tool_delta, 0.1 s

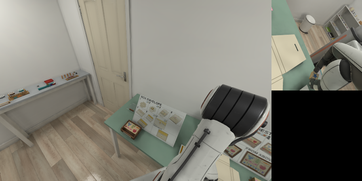R 388 778 213, -13 99 6, -4 6 -100, 10, tips 21 43 176, 22 86 178, 9 64 89, -14 60 80, -31 60 72. Base. Camera 845, 0 57 82, 100 0 0

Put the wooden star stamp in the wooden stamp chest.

R466471498502487465490t501509498i501491497m500500500r500500500l501500500 B500500500
